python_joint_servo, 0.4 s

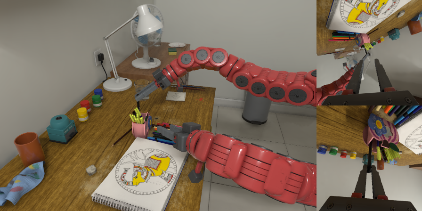R joints -3 24 11 10 44 -22 -41, 889 -181 156, 75 36 -56, -42 91 1, 12. L joints 27 9 -28 27 10 -33 -69, 720 36 184, 68 -66 -30, 73 65 21, 32. Torso joints 552. Camera 595 562 578, 24 -83 -50, -96 -27 -2
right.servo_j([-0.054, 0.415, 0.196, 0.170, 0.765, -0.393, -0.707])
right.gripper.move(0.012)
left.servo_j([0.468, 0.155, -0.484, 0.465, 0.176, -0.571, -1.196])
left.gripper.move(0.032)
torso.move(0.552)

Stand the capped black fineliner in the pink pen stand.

right.servo_j([-0.049, 0.411, 0.191, 0.167, 0.761, -0.386, -0.722])
right.gripper.move(0.000)
